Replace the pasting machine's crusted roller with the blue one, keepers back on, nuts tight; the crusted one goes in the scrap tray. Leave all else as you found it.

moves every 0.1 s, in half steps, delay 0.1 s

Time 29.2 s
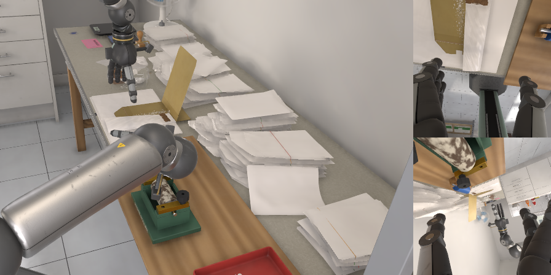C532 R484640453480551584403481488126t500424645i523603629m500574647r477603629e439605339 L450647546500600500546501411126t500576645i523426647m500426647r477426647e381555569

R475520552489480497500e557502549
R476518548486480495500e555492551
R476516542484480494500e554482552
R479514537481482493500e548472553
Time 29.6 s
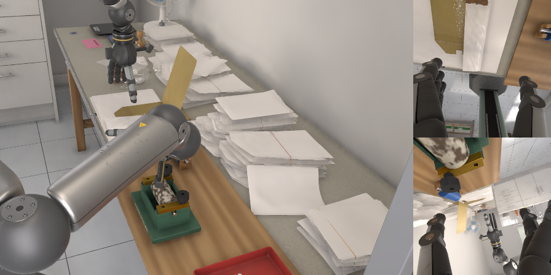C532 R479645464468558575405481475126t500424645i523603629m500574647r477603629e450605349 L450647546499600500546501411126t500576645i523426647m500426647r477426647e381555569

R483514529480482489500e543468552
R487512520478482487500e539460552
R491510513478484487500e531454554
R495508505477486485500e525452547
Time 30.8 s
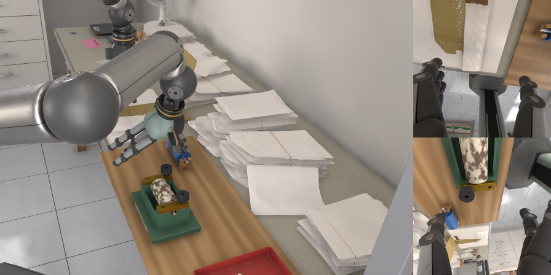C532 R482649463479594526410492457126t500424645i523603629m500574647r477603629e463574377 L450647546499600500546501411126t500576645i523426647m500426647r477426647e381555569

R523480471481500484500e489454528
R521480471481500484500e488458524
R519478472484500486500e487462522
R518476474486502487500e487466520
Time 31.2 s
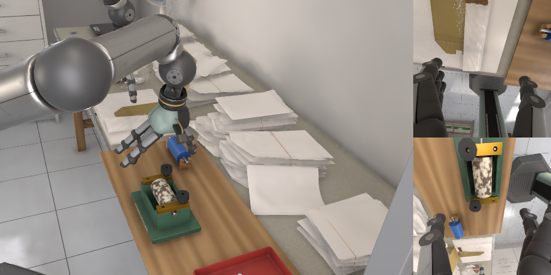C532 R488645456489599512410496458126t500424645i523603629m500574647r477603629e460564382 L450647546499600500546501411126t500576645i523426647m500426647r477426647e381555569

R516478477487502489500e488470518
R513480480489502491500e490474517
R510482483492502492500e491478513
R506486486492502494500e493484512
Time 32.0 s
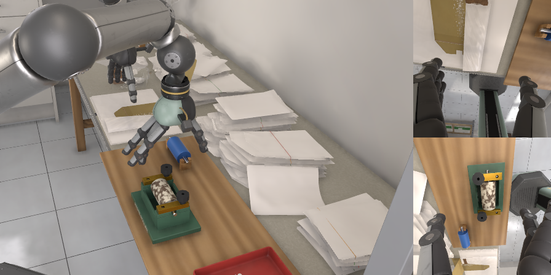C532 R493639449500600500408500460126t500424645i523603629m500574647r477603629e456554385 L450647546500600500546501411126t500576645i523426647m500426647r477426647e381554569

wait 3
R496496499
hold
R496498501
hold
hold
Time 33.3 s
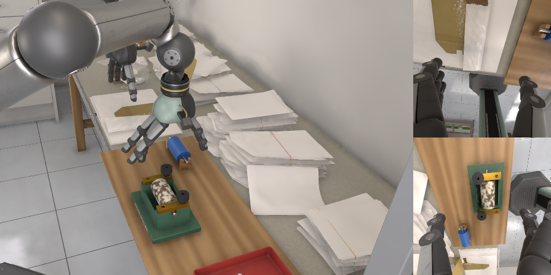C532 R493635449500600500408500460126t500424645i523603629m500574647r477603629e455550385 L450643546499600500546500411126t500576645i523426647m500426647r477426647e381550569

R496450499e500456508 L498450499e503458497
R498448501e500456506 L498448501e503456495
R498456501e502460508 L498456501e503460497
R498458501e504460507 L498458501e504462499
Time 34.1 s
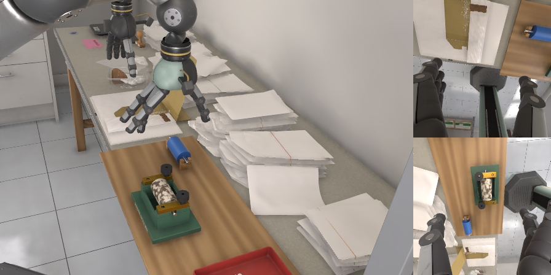C532 R493617449500600500408500460126t500424645i523603629m500574647r477603629e455533385 L450625546499600500546501411126t500576645i523426647m500426647r477426647e380534569

R498458501e504460507 L498458499e506462498
R498456501e502458508 L498456501e504460499
R498456501e502460506 L498458501e503460497
R496458501e502460506 L496460501e503462497
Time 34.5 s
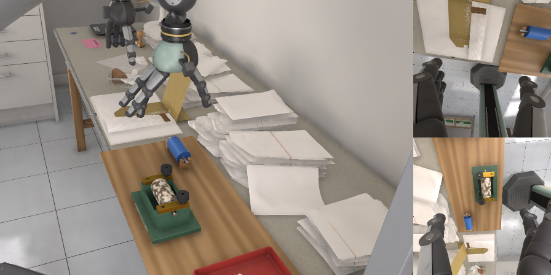C532 R493606449500600500408500460126t500424645i523603629m500574647r477603629e455522385 L450615546499600500546501411126t500576645i523426647m500426647r477426647e380522569

R496462499e504464505 L496462499e504464499
R498466499e505464505 L498466501e506466500
R498478499e508472506 L498478501e509476502
hold
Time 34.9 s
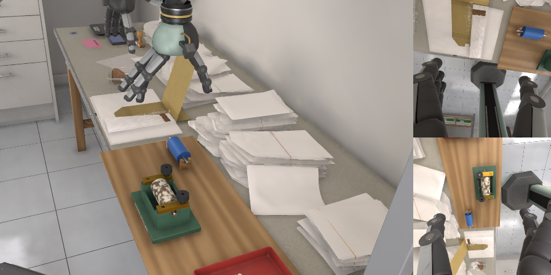C532 R493599449500600500408500460126t500424645i523603629m500574647r477603629e455515385 L450608546500600500546500411126t500576645i523426647m500426647r477426647e380516569

hold
hold
hold
hold
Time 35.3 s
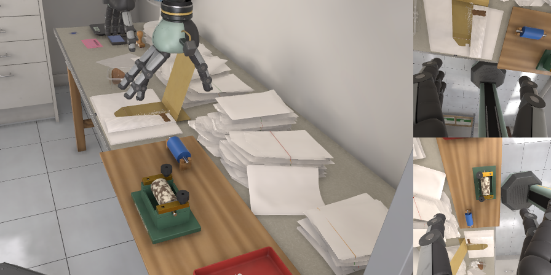C532 R493599449500600500408500460126t500424645i523603629m500574647r477603629e456514385 L450607546499600500546501411126t500576645i523426647m500426647r477426647e381515569

R495506504500504500500t500502500m500498500
R495518505500510500500t500505500m500495500
R494534510500522500500t500508500m500492500
R492552515500540500500t500510500m500490500
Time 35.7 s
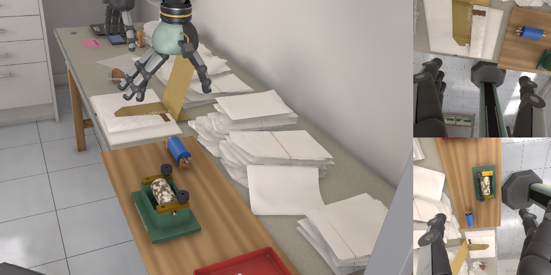C532 R493600449500600500407500463126t500427645i523603629m500571647r477603629e456515385 L450607546500600500546501411126t500576645i523426647m500426647r477426647e381515569

R489570520499562498500t500510500m500490500
R487582522499580498500t500509500m500490500
R486586525501586498500t500507499m500490499e531546523
R486586525501586498500t500506499m500489499e530546525
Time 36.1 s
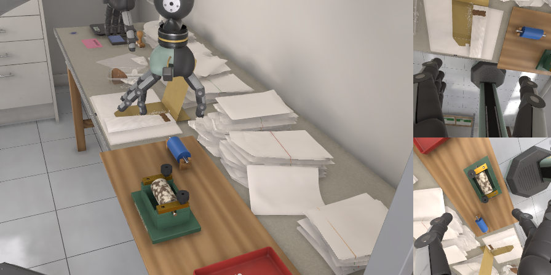C532 R491618454500600499401500515100t500439646i523603629m500557647r477603629e464525389 L450607546500600500546501411126t500576645i523426647m500426647r477426647e381515569

R487572520500568500500t500506500m500489500e525542524
R490558515500548500500t500507500m500489500e520536521
R493540512501530498500t500508500m500489500e512524515
R493524506501516498500t500509500m500489500
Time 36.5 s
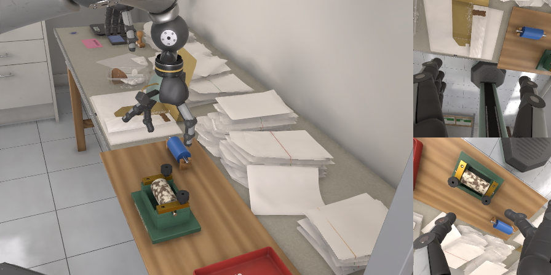C532 R489632458499600499417500555083t500445645i523603629m500545647r477603629e468532393 L450607546499600500546501411126t500576645i523426647m500426647r477426647e381515569

R494508502500506500500t500509499m500489500
Rt500509500m500489500
R498498501t500509500m500495500
Rt500509500m500496500
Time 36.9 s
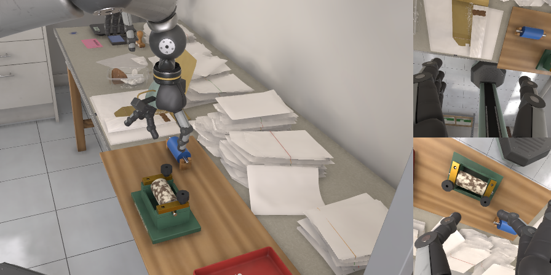C532 R488636459500600500421500562060t500455645i523603629m500532647r477603629e468534394 L450607546500600500546501411126t500576645i523426647m500426647r477426647e381515569

Rt500510500
R498502501500508500500t500511500
R499510502500530500500t500508499i500498502m500487497r500498502
R499518504499554498500t500501500i500499500m500499500r500499500
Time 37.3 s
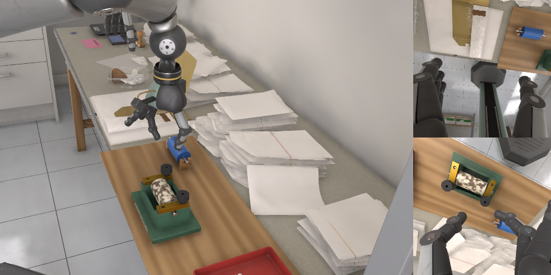C532 R488636459500600500423500563046t500465645i523603629m500529647r477603629e469534394 L450607546500600500546501411126t500576645i523426647m500426647r477426647e381515569

R499524504501580498500t500501500i500499500r500499500
R497526505501598498500t500502500i500501499r500501499e510528506
R497524505499602498500e509526510
R496522507499604498500e509528512
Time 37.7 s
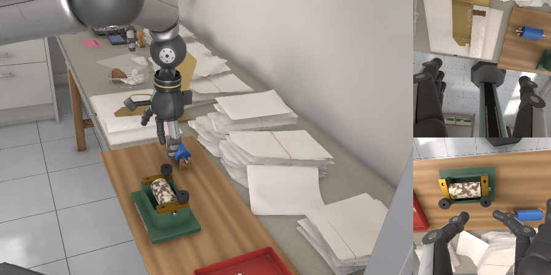C532 R489641460500600500468500595040t500468645i523602629m500527646r477602629e470539395 L450607546499600500546501411126t500576645i523426647m500426647r477426647e381515569

R497522505500602500500e508528508
R497522505502602499500
R497526505501602498500
R497526505499596498500
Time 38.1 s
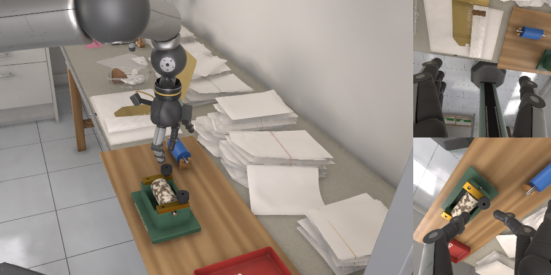C532 R489647461500600500545500589040t500470645i523603629m500527646r477603629e472546396 L450607546500600500546500411126t500576645i523426647m500426647r477426647e381515569

R497524505499576498500e506522513
R497516505499550498500
R499506502500526500500
R498500501
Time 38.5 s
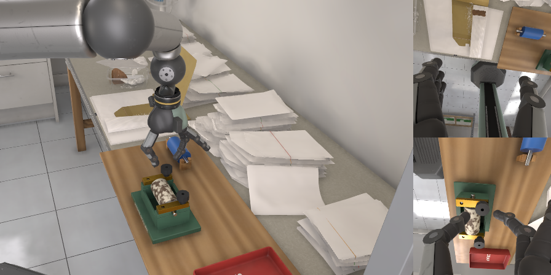C532 R489652462500600500587500550040t500470645i523603629m500527646r477603629e473551397 L450607546499600500546501411126t500576645i523426647m500426647r477426647e381515569

hold
hold
R498504501
R498512501t500502500m500499500
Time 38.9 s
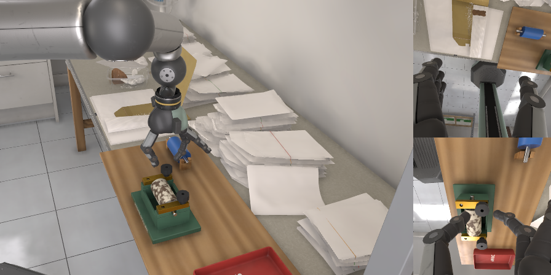C532 R489653462500600500588500547040t500470645i523603629m500527646r477603629e473551397 L450607546500600500546501411126t500576645i523426647m500426647r477426647e381515569

R498520499500502500500m500499500
R498524499t500503499i500498501m500495499r500498501
R498522501t500501500i500500501m500499500r500500501
R496514501t500504500m500497500
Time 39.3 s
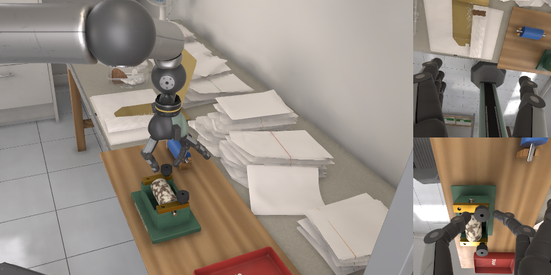C532 R489657462499600500589501546035t500472644i523601630m500525646r477601630e474554397 L450607546500600500546501411126t500576645i523426647m500426647r477426647e381515569

R496506499m500496501
Rt500504500
Rt500504500m500495500
R498498501t500504501m500495500
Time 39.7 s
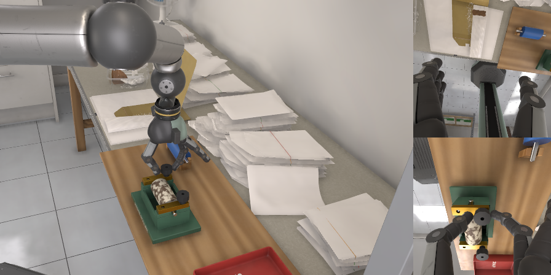C532 R488659462500600500589501546028t500476645i523602629m500522647r477602629e474555398 L450607546500600500546501411126t500576645i523426647m500426647r477426647e381515569

Rt500504500m500499499
R498498501500490500500t500502499m500495498
R498498501500462500500t500505498i500497503m500490497r500497503
R498498501500432500500t500508497i500494505m500485495r500494505e500486508
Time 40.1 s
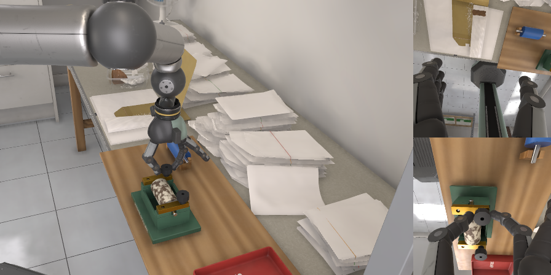C532 R488659462499600500585501553026t500477645i523602629m500520646r477602629e474555398 L450607546500600500546501411126t500576645i523426647m500426647r477426647e381515569

R498498499500408500500t500509497i500494505m500485495r500494505
R498498499500392500500t500510497i500494505m500485495r500494505e499480511
R498498499501392502500i500494505r500494505
R500496500501390502500i500493505m500486495r500493505e499478511
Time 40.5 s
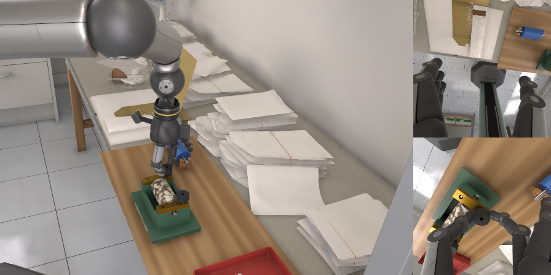C532 R488659462500600500530500595023t500478645i523596635m500518646r477596635e474551399 L450607546499600500546501411126t500576645i523426647m500426647r477426647e381515569

R500498500501388502500i500493505r500493505
R500498500500388500500e500496508
R501496502500390500500i500495503r500495503
R501498502501390502500e501504504
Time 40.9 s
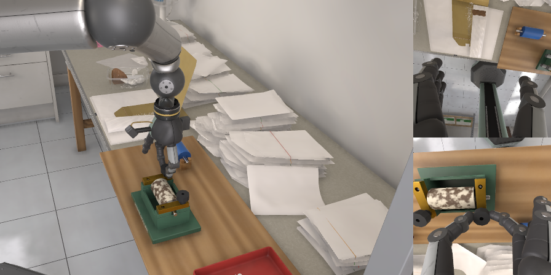C532 R488659462500600500448500586023t500478645i523589640m500518646r477589640e473548401 L450607546500600500546501411126t500576645i523426647m500426647r477426647e381515569

R501498502501388502500
R499498502502390501500i500497501r500497501e501502502
R499496504502388499500e501506504
R499496504500390500500i500497502r500497502
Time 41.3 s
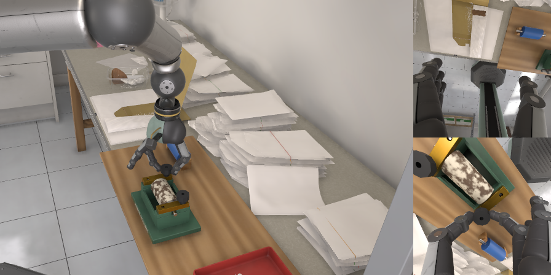C532 R488659462500600500402500519023t500478645i523584643m500518646r477584643e473548401 L450607546500600500546501411126t500576645i523426647m500426647r477426647e381515569

R499498504501388502500i500496502r500496502e502504506
R497498505501388502500
R497498505502388501500i500499500r500499500e501506504
R497496505502392499500t500506498m500490497
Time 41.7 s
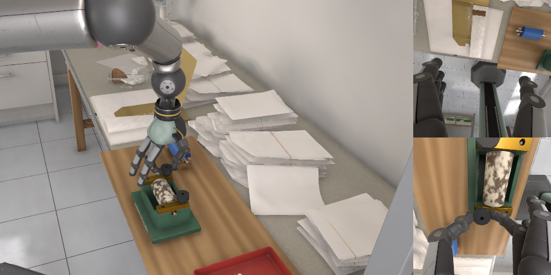C532 R489659462500600500427500431023t500478644i523580645m500519646r477580645e473548401 L450607546500600500546501411126t500576645i523426647m500426647r477426647e381515569

R497496503500404500500t500501499m500497499
R495498504500434500500t500499500i500501500m500499500r500501500e502512501
R495498504500500500500t500499500m500500499
R498498501500558500500t500498500m500499499
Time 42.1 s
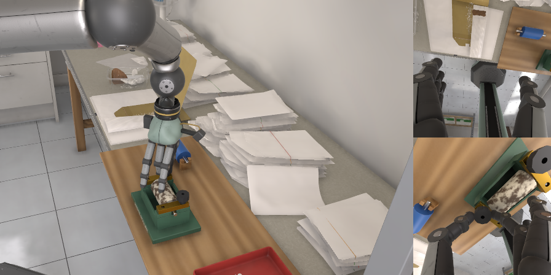C532 R488659462500600500461500408026t500478644i523582644m500521647r477582644e474549400 L450607546500600500546500411126t500576645i523426647m500426647r477426647e381515569

R500498500499592498500t500498500m500500499
R498498501499608498500t500496500m500502500
R496498501499612498500t500496500m500503500e502516499
R498498501499612498500i500504498r500504498
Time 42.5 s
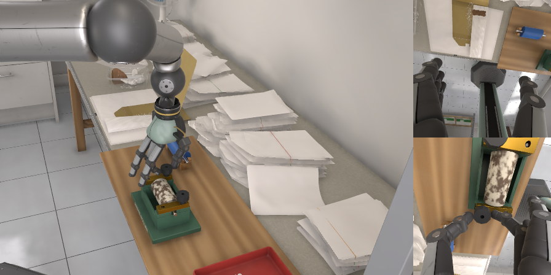C532 R489659462500600500413500451030t500475644i523581644m500523646r477581644e474553399 L450607546500600500546501411126t500576645i523426647m500426647r477426647e381515569

R498498501499612498500i500511493r500511493e501514498
R498498501501612498500i500515490r500512492
R498498499499612498500i500515490m500501500r500512492
R498500499500610500500i500511492r500511491
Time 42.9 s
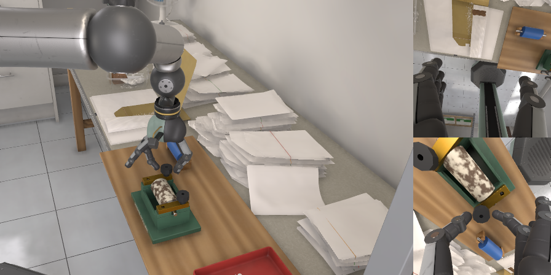C532 R489659462500600500406500533035t500473644i523593637m500525647r477592638e474556397 L450607546499600500546500411126t500576645i523426647m500426647r477426647e381515569

R498500501500608500500i500506495r500508493e501506504
R498498501499608498500i500503497r500504496e501488510
R498496501499612498500r500502498e500488508
R496498499499612498500
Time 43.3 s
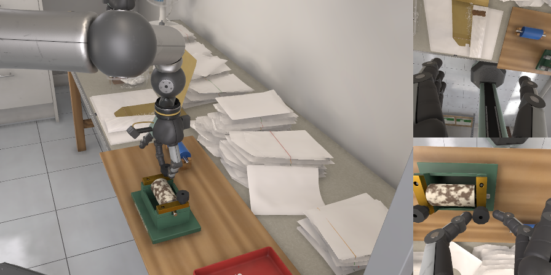C532 R489659462500600500462500592035t500473644i523601630m500526647r477598634e474557397 L450607546500600500546501411126t500576645i523426647m500426647r477426647e381515569

R498498499499610498500e501504504
R498498499500612500500t500501500m500497500r500506495e500498508
R498498501500610500500t500504501m500495500
R498500499499606498500m500495500e501502502
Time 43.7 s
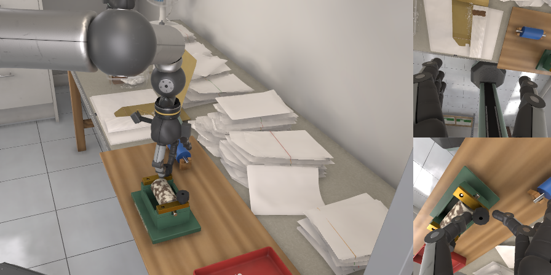C532 R489659462499600500544500590034t500473644i523602629m500525647r477598633e474557397 L450607546499600500546501411126t500576645i523426647m500426647r477426647e381515569

R498498501499592498500t500504500m500495500e501492504
R496496501499564498500t500505500m500496500
R498498499500500500500t500503499m500496499
R498500499500442500500t500506498i500496504m500490496r500497502
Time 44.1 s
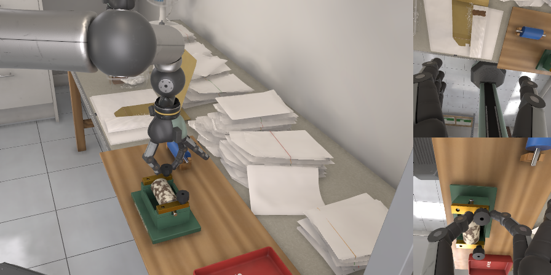C532 R489659462500600500585500553026t500477645i523602629m500521647r477602629e474557397 L450607546500600500546501411126t500576645i523426647m500426647r477426647e381515569

R498498499500410500500t500510496i500494505m500483493r500494505e500482508
R498498499501394502500i500494505r500494505
R500498500501390502500t500510497i500494505r500494505
R500496500500388500500i500494505m500484495r500494505
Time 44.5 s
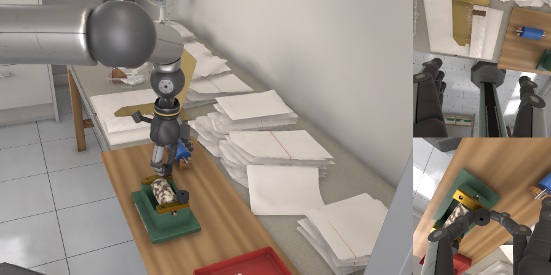C532 R488659462499600500531500595023t500478644i523597634m500519646r477597634e474555398 L450607546500600500546500411126t500576645i523426647m500426647r477426647e381515569

R500496500500388500500i500493505r500493505
R500498500501388502500t500511497m500485495r500494504
R501498502501390502500e499480513
R501498502502390499500i500496502r500496502
